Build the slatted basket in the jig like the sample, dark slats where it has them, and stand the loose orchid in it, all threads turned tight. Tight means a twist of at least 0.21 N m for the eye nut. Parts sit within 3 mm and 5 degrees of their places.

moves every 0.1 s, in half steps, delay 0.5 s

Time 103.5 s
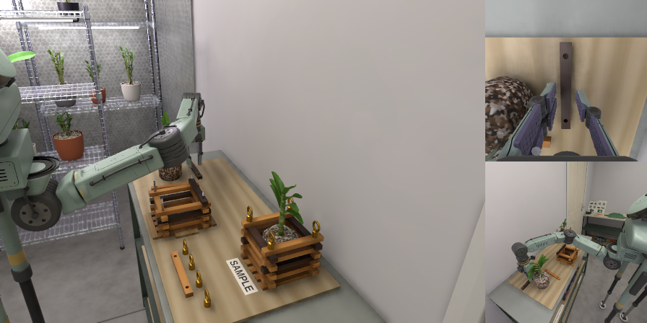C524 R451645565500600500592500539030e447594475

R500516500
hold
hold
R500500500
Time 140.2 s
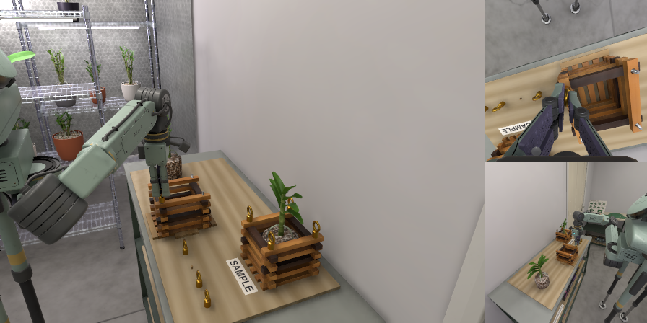C524 R444617455500600500500500600005e416582373

R499500504500622500500e502500501
R499500504501624498500e500500500
R500500504501626498500e506506500
R501500503500628500500e506506500
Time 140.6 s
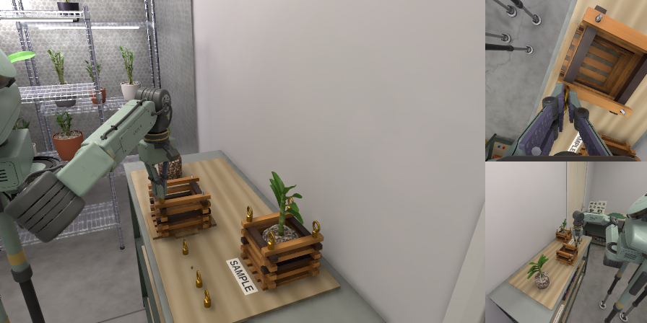C524 R443617455500600500578500563005e415581373

R501502503502624501500e504504501
R501502503500626500500e498498499
R501500503500626500500e497496501
R504500501500624500500e497494501
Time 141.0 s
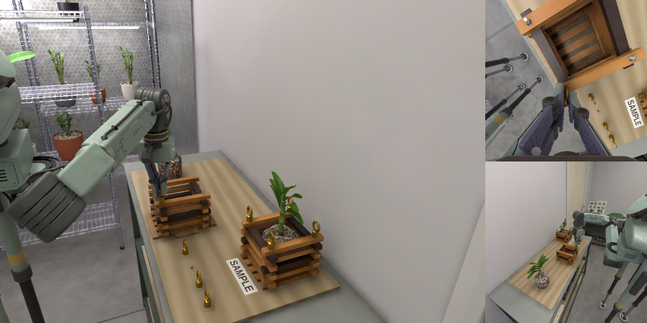C524 R443617455500600499598500481005e415581373

R504500501500626500500e504502501
R502500501500624500500e506504502
R502500501500624500500e502502501
R502500501500628500500e499498502
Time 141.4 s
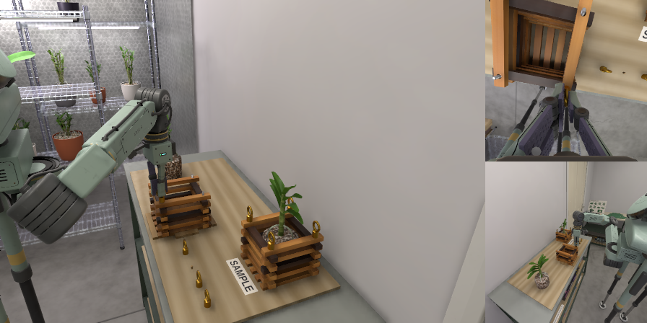C524 R443617455500600500546500411005e416582373

R502500501500624500500e496496500
R500500500500612500500e497498501
R500500500500594500500e500500500
R500500500500558500500
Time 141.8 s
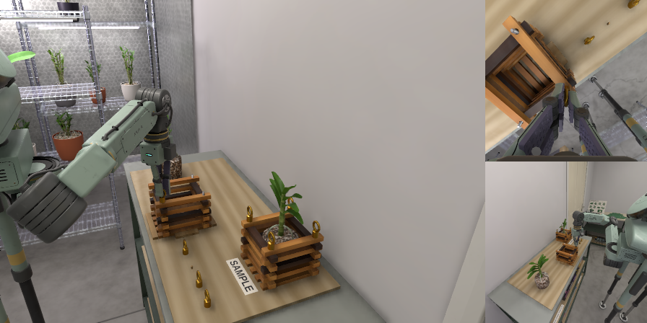C524 R443617455500600500462500408005e416582373

hold
hold
hold
R500500500500498500530
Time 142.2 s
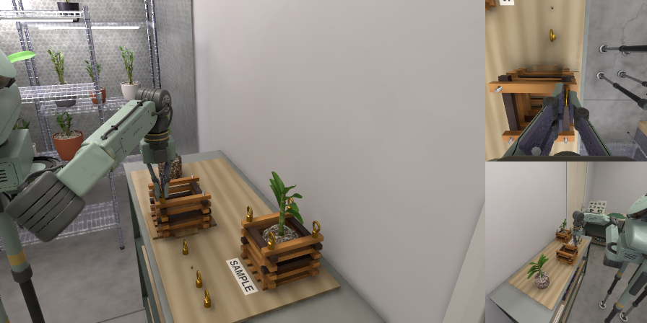C524 R443617456500600500405500469005e415581373

R500500500500494500500
R500500500500482500500
R500500500500464500500
R500500500500438500500e516518502
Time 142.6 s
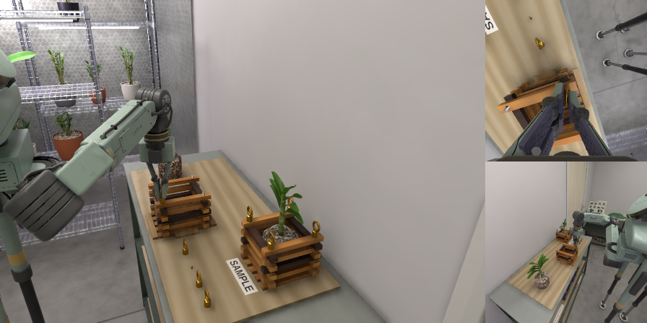C524 R444617456500600500400500494005e415580373

R500500500500414500500e520522503
R500500500500394500500e519520505
R499500502500380500500e516516504
R500500500498376499500e507506503
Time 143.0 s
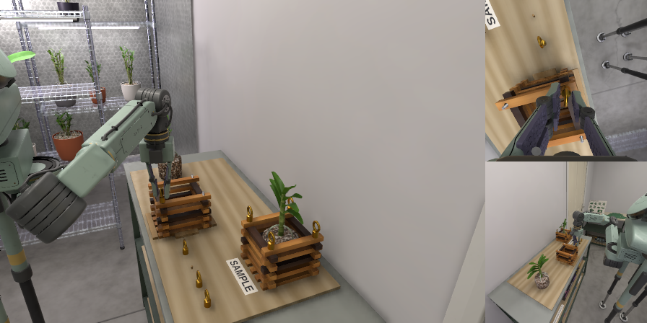C524 R444617456500600500401500485022e416581373

R498500499498376499500e506504502
R498500499500374500500e496496500
R500500500499372502500e496494500
R500500500500374500500e499498502
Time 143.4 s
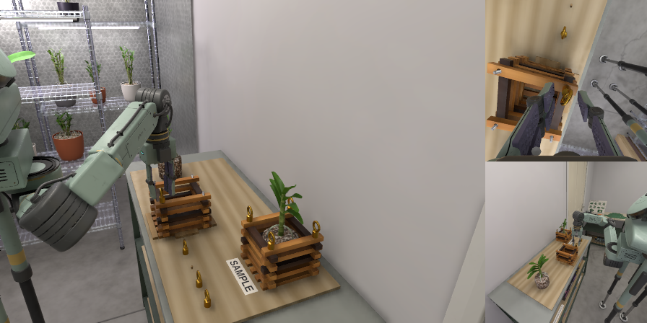C524 R444617456500600500429500429036e420586374

R500500500500374500500e504502501
R500500500500372500500e502502501
R500500500500374500500e500500500
R500500500500376500500e500500500
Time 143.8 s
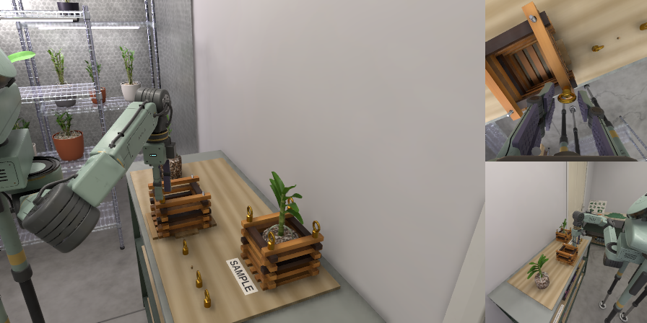C524 R443617456500600500510500400036e420587374

R498500499500376500500e502502501
R498500499500374500500e494496498
R501500498500372500500e493494497
R501500498500372500500e498498499
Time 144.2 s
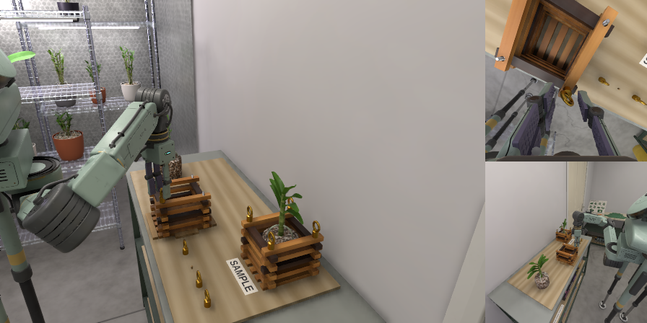C524 R443617456500600500584500445036e421587374

R502500501500374500500e504506500
R502500501500376500500e504504501
R500500500500374500500e498498499
R500500500500374500500e496496499
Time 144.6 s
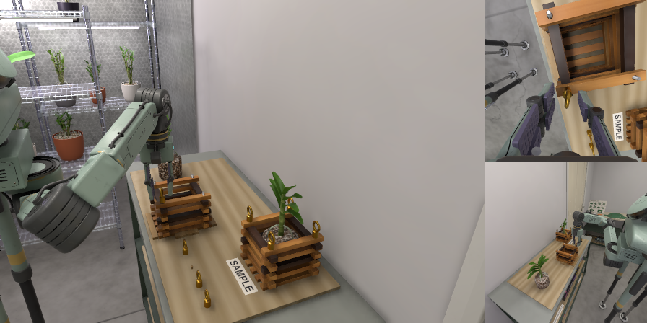C524 R443617455500600500595500530036e420587374

R500500500500372500500e500500500
R500500500500376500500e501504498
R500500500500376500500e506508500
R500500500500390500500e510512502
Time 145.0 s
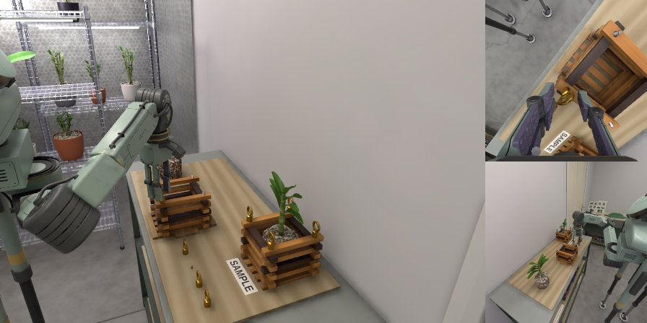C524 R443617455500600500537500593036e421587374

R502500501500414500500e518522504
R500500500500450500500
R500500500500482500500
hold
